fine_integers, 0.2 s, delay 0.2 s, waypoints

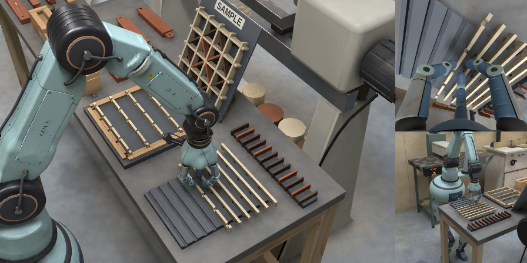R 396 -68 55, -1 0 -100, 100 -1 -1, 20, tips 0 -18 147, 16 9 147, -16 9 147. Base. Camera -65 -781 1092, 38 59 -71, 84 -55 -1
39611,-6762,5500,-22262,-22099,62,2032,0,-1820,14681,1568,909,14684,-1575,901,14674,0,0,0

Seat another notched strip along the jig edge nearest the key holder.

39617,-7100,5206,-22315,-22162,19,2023,0,-1756,14632,1542,902,14647,-1562,895,14663,23,32,-7
